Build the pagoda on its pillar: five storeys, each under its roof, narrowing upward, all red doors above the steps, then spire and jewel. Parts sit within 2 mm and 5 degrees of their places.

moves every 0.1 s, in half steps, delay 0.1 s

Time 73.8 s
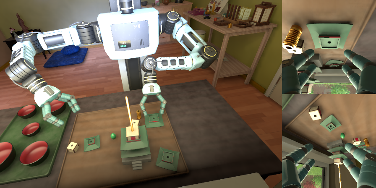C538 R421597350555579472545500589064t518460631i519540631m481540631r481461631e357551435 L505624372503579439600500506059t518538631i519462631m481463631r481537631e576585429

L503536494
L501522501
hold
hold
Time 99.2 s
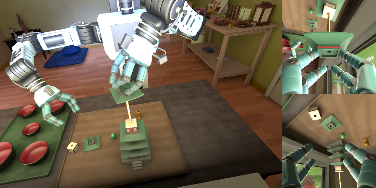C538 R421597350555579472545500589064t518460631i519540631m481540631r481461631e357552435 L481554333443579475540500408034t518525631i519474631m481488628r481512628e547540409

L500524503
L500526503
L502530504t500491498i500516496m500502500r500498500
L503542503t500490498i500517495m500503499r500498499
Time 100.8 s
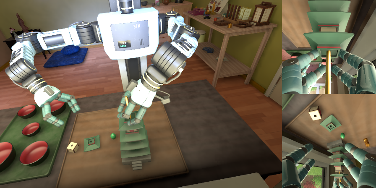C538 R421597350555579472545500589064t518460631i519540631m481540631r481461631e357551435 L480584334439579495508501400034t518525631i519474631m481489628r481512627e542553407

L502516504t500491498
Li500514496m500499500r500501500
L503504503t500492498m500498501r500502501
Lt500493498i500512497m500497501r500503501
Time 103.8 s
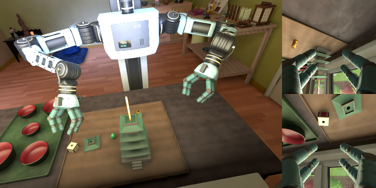C538 R420605340484579441596500474045t518469631i519530631m481530631r481470631e368553416 L548596368453578459566500425052t518534631i519466631m481466631r481534631e605561461

R499514499500548500500
R499514499500548500500
R499512499500548500500 L500500500500500500500
R499512499500548500500e546502458
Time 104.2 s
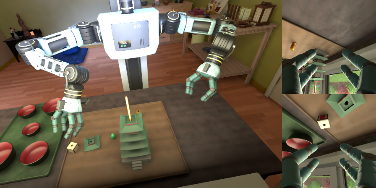C538 R419607339467579448585500447045t518469631i519530631m481530631r481470631e375554409 L550597369455579458568501427052t518534631i519466631m481466631r481534631e605560462

R499512499499548501500 L499498501
R500512500499548501500
R500512500500548500500
R500514500500548500500
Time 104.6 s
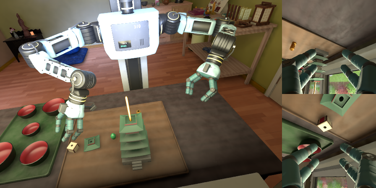C538 R419610339453579459566500425045t518469631i519530631m481530631r481470631e382555403 L550597369455579458568501427052t518534631i519466631m481466631r481534631e605561462

R499514501500548500500
R497514500500548500500
R500512500500546500500
R499514499500546500500
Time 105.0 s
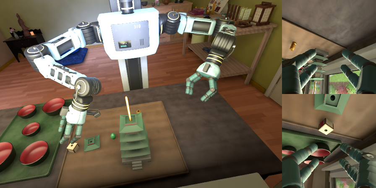C538 R418612339444579475541501409045t518469631i519530631m481530631r481470631e390558398 L550597369455579458568501427052t518534631i519466631m481466631r481534631e605561462

R500512500500546500500
R499512501497548500500
R499512501497548500500
R500514500500548500500
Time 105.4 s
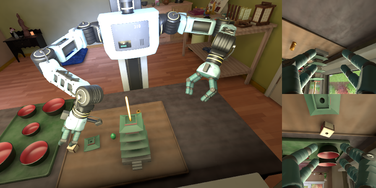C538 R418615339439579492514500401045t518469631i519530631m481530631r481470631e397560395 L550597369455579458568501427052t518534631i519466631m481466631r481534631e605561462

R500514500500546500500
R500512500500544500500e546504488
R500510500499538501500
R499506501499530499500
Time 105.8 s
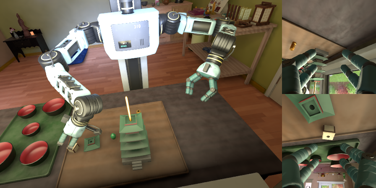C538 R419617339439579509486501401045t518469631i519530631m481530631r481470631e405562393 L550597369455579458568501427052t518534631i519466631m481466631r481534631e605561462

R500506503499520499500
R499502501499512499500
hold
hold
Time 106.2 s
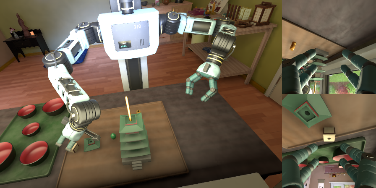C538 R419618339441579516474500403045t518469631i519530631m481530631r481470631e408562393 L550597369455579458568501427052t518534631i519466631m481466631r481534631e605561462

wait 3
R497500503
R496500502 L496500502
hold
hold
L499498501
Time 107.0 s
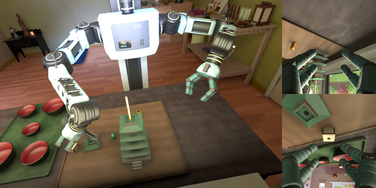C538 R418618339441579516474500404045t518469631i519530631m481530631r481470631e408563393 L550597369455579458568501427052t518534631i519466631m481466631r481534631e605561462

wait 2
R485510508
R474524511
R468540514
R472548513
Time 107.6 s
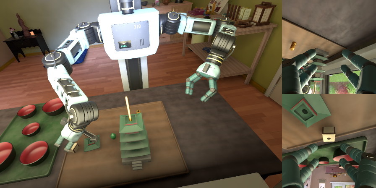C538 R416620340441579516474500404045t518469631i519530631m481530631r481470631e405564394 L550597369455579458568501427052t518534631i519466631m481466631r481534631e605561462

R482546508
R490538505
R497522503
hold
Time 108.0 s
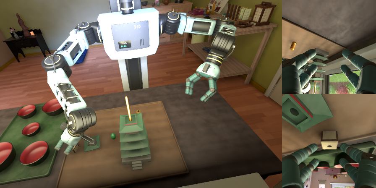C538 R413628341441579516474500404045t518469631i519530631m481530631r481470631e404567394 L550597369455579458568501427052t518534631i519466631m481466631r481534631e605561462

R499502501500500500500
R499500501
hold
Rt500506500i500494500m500494500r500506500
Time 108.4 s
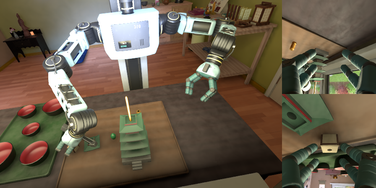C538 R413629341440579517474500404045t518469631i519530631m481530631r481470631e405567394 L550597369455579458568501427052t518534631i519466631m481466631r481534631e605561462

R499500501t500512500i500488500m500488500r500512500
R500502500t500509500i500491500m500491500r500509500
Rt500503500i500494499m500494499r500507499
Rt500506498i500489497m500490497r500510497
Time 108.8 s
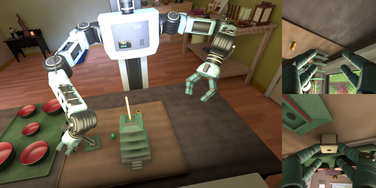C538 R413629341441579517474500404029t518478631i519523631m481521631r481479631e405567394 L550597369455579458568501427052t518534631i519466631m481466631r481534631e605561462

Rt500510496i500483494m500485494r500515494
R497498503m500487495
R497484503t500512497i500483495m500490497r500510497
R500464503500498500500i500483494m500496499r500505499
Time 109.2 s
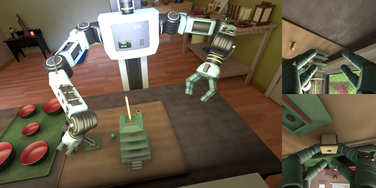C538 R413629341440579517474500404027t518479630i519522631m481508626r481492626e405567394 L550597369455579458568501427052t518534631i519466631m481466631r481534631e605561462

R504438501500492500500r500502500
R510422501500482500500t500511497i500482494e479454500
R515422498500470500500e481444497
R523434499500462500500e482438499
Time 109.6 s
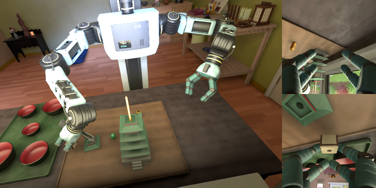C538 R414619340440579512480500402027t518479631i519522631m481507626r481493627e401561394 L550597369455579458568501427052t518534631i519466631m481466631r481534631e605561462

R525450499500456500500e483452501
R527460497500454500500e485464502 Le500496497
R525466499500454500500
R527466497500454500500
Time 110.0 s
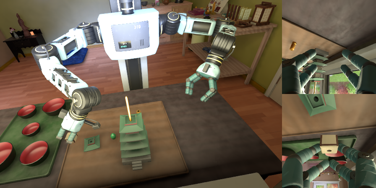C538 R419610339438579496507500400026t518479631i519522631m481507626r481493627e398553395 L550597369455579458568501427052t518534631i519466631m481466631r481534631e605560462

R527468497500454500500
R527468497501454501500
R527468497500454500500
R527466497500454500500
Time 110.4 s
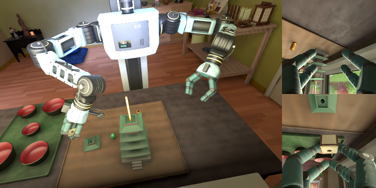C538 R424605338442579479534500406026t518479631i519522631m481507626r481493627e395550396 L550597369455579458568501427052t518534631i519466631m481466631r481534631e605560462

R528466499500454500500
R530466497500454500500
R530466497500454500500e483480509
R528466496500454500500e482478511
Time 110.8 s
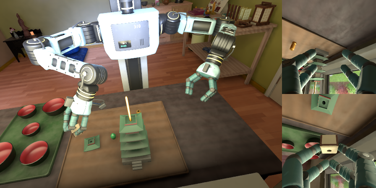C538 R429599337450579464559500419026t518479631i519522631m481507626r481493627e391547398 L550597369455579458568501427052t518534631i519466631m481466631r481534631e605560462

R527466497500452500500
R528468499500452500500
R528468499500454500500
R528466499500454500500
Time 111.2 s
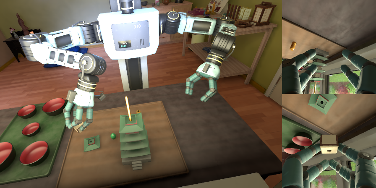C538 R435593336462579451579500439026t518479631i519522631m481507626r481493627e388544400 L550597369455579458568501427052t518534631i519466631m481466631r481534631e605560462

R528466499500454500500
R528466499500452500500
R528466499500454500500
R528466499500454500500
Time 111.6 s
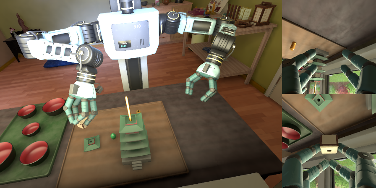C538 R440588335477579443593501464026t518479631i519522631m481507626r481493627e384543402 L550597369455579458568501427052t518534631i519466631m481466631r481534631e605560462

R528466499501454499500
R528466499501452499500
R528466499499452499500
R530466500499452499500
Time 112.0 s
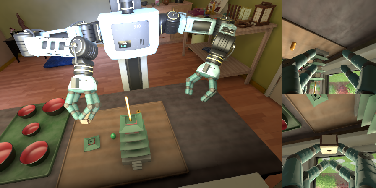C538 R446582335494579439600500491026t518479631i519522631m481507626r481493627e381542405 L550597369455579458568501427052t518534631i519466631m481466631r481534631e605560462

R530466500499454499500
R530466500500454500500
R530466500500454500500
R530466500500452500500
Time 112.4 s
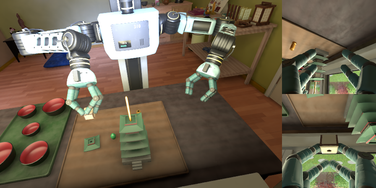C538 R452576334512579440598500519026t518479631i519522631m481507626r481493627e379541406 L550597369455579458568501427052t518534631i519466631m481466631r481534631e605560462

R527466500500452500500
R527466500499452499500
R527466500499454499500
R528466502500454500500
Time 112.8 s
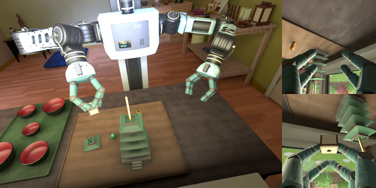C538 R457571334528579446589500546026t518479631i519522631m481507626r481493627e379541406 L550597369455579458568501427052t518534631i519466631m481466631r481534631e605560462

R530466500500454500500
R530468500500452500500
R528468502499452499500e521492486
R528468502500452500500
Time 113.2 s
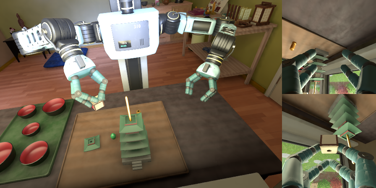C538 R463565334542579456572500569026t518479631i519522631m481507626r481493627e382541404 L550597369455579458568501427052t518534631i519466631m481466631r481534631e605560462

R528466502499454499500
R528464502500454500500
R528466502499454499500
R528466502500452500500
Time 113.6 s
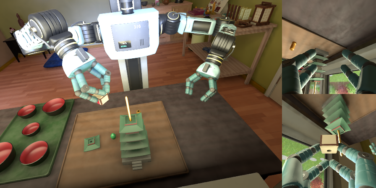C538 R468559334553579470550500587026t518479631i519522631m481507626r481493627e387540401 L550597369455579458568501427052t518534631i519466631m481466631r481534631e605560462

R530468503500454500500
R530470503500454500500
R537476504499454499500
R543482501499454499500
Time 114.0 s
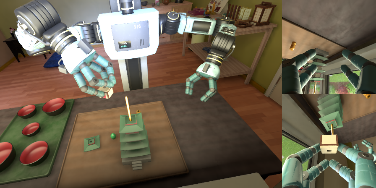C538 R473554335560579486524499597026t518479631i519522631m481507626r481493627e396539397 L550597369455579458568501427052t518534631i519466631m481466631r481534631e605560462

R551492501499456499500
R555500499500462500500
R550506499500470500500
R538506500499480501500
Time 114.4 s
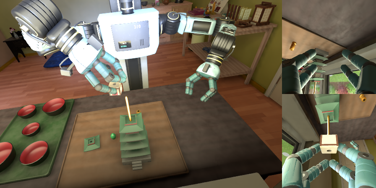C538 R483553335562579502498499600026t518479631i519522631m481507626r481493627e410538393 L550597369455579458568501427052t518534631i519466631m481466631r481534631e605560462

R521504503
R509502502499496499500
R500500503499500499500
hold
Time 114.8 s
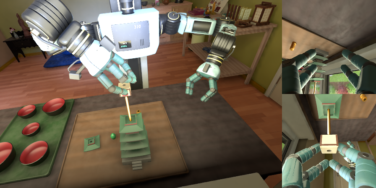C538 R487553335561579506491500600026t518479631i519522631m481507626r481493627e414538392 L550597369455579458568501427052t518534631i519466631m481466631r481534631e605560462

hold
R496506502
R496514502e496502499
R496522502500502500500e490506499
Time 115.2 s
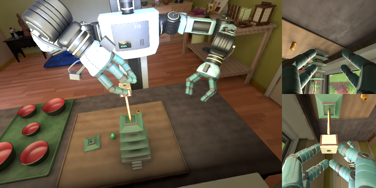C538 R487554335561579505492500600026t518479631i519522631m481507626r481493627e413538392 L550597369455579458568501427052t518534631i519466631m481466631r481534631e605560462

R497524503
R497528503
R497534503
R497546503
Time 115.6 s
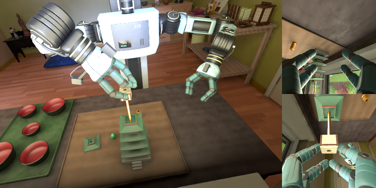C538 R487559334561579505493500600026t518479631i519522631m481507626r481493627e411540392 L550597369455579458568501427052t518534631i519466631m481466631r481534631e605560462

R497558503
R497570503
R497576503
R497572503e490532499
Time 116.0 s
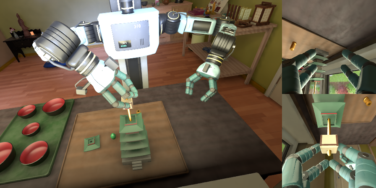C538 R486569334561579505493500600026t518479631i519522631m481507626r481493627e408546392 L550597369455579458568501427052t518534631i519466631m481466631r481534631e605560462

R497560503e492524500 Le498504496
R497544503
R497528503
R497522503
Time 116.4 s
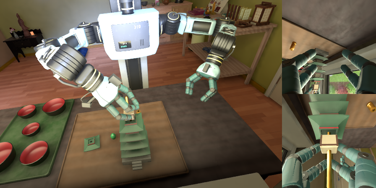C538 R486579335561579505493500600026t518479631i519522631m481507626r481493627e406550392 L550597369455579458568501427052t518534631i519466631m481466631r481534631e605560462

R499516501
R499510501
hold
hold
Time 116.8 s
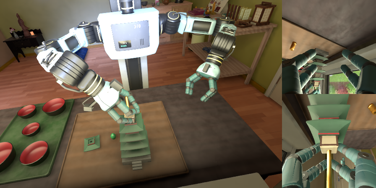C538 R486582335561579505493500600026t518479631i519522631m481507626r481493627e406551392 L550597369455579458568501427052t518534631i519466631m481466631r481534631e605560462

hold
Rt500505499i500491498m500499500r500501500
R499498501t500501500i500501500m500499500r500499500
Rt500498500i500502500m500502500r500498500
R497496503t500496500i500504500m500504500r500496500
R490486502t500491500i500508500m500514502r500486502
R479474502t500492500m500516503r500483503
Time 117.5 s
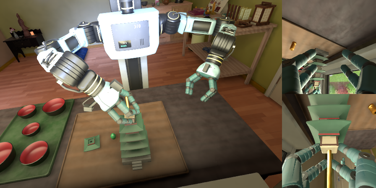C538 R486582335561579505493500600033t518476631i519525631m481510627r481491627e406551392 L550597369455579458568501427052t518534631i519466631m481466631r481534631e605560462

R452468499t500496500i500503500m500515503r500484503
R426468498500502500500m500510503
R411484500500512500500m500507502r500494502e436496523
R408500506500524500500r500496501e418502531 Le500500497
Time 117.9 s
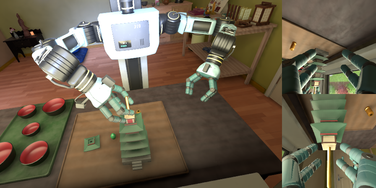C538 R478577334561579504493500600044t518470631i519530631m481526630r481474630e399550394 L550597369454579458568501427052t518534631i519466631m481466631r481534631e605560462

R426516513500536500500e414508538
R444524517500542500500e421512539
R463532520501546499500e437508540
R474534520501546499500
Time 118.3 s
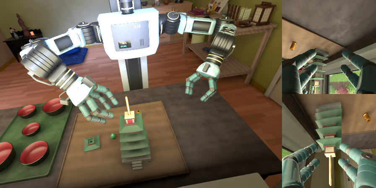C538 R466580335561579490515501599043t518470631i519530631m481529631r481471631e385551401 L549597369455579458568501427052t518534631i519466631m481466631r481534631e605560462

R478534521501546499500
R481534521500544500500
R480534522500544500500
R480536522500546500500
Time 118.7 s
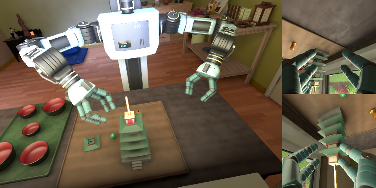C538 R462586338556579474542500591043t518470631i519530631m481529631r481471631e377552407 L550597369455579458568501427052t518534631i519466631m481466631r481534631e605560462

R475538521500546500500
R473540521500546500500
R468544520500546500500
R463548520501546499500
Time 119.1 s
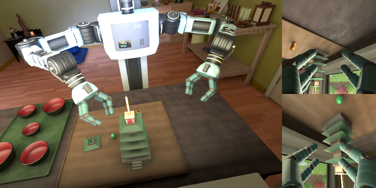C538 R457593341547579460565501576043t518470631i519530631m481529631r481471631e371553412 L550597369455579458568501427052t518534631i519466631m481466631r481534631e605560462

R454554520501546499500
R446558521500546500500
R437564521500546500500
R433568520500546500500
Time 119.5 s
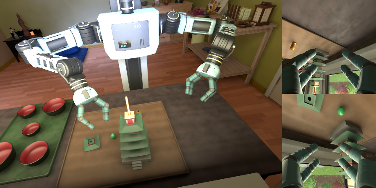C538 R449603344534579448583500555043t518470631i519530631m481529631r481471631e367555418 L549597369455579458568501427052t518534631i519466631m481466631r481534631e605560462

R433568520500542500500
R437564518500538500500
R448550515500530500500
R462536512501520501500
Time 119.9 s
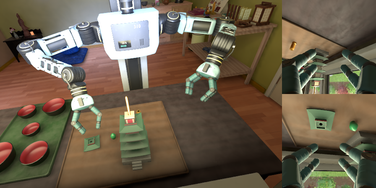C538 R437614347520578441594500533043t518470631i519530631m481529631r481471631e364558423 L549597369455579458568501427052t518534631i519466631m481466631r481534631e605560462

R478520507501512501500
hold
R496502502500502500500
R499498501
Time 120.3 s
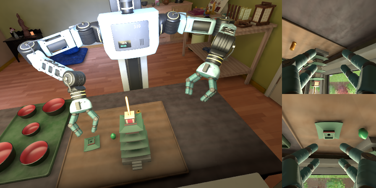C538 R433618348516579441597500526043t518470631i519530631m481529631r481471631e363559424 L549597369455579458568501427052t518534631i519466631m481466631r481534631e605560462

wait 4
R501498501
hold
hold
hold
R502512489
R507526477
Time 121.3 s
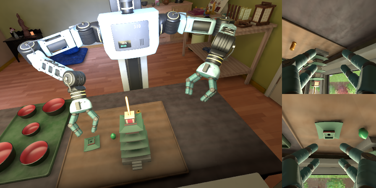C538 R434618348516579441597500526043t518470631i519530631m481529631r481471631e364559423 L549597369455579458568501427052t518534631i519466631m481466631r481534631e605560462

R510542471e523512469
R509550476e519510474
R504548487e513510482
R501538496
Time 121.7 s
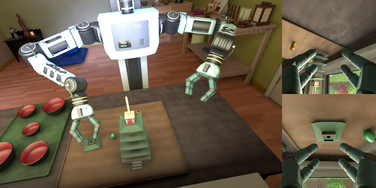C538 R435625343516579441597500526043t518470631i519530631m481529631r481471631e367561419 L549597369455579458568501427052t518534631i519466631m481466631r481534631e605560462

R499522501
hold
hold
hold
